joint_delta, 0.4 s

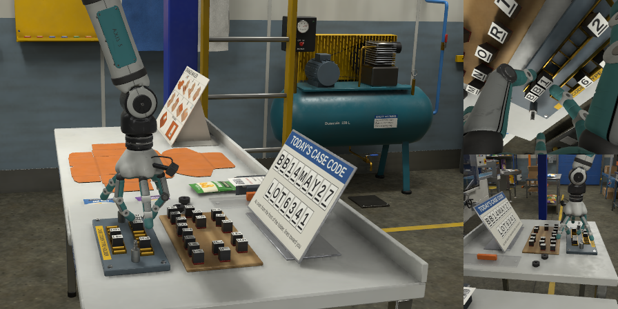R joints 2 48 113 0 19 -158, 521 -12 51, 1 0 -100, -92 39 -1, 93, tips 0 -24 147, 111 -36 130, 13 18 147, -69 95 129, -111 -36 130. Torso joints 863. Base. Camera 178 -1453 563, 35 90 -25, 93 -35 2

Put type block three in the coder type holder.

R516557339502605483501i501499499m500500500r500500500l499499499
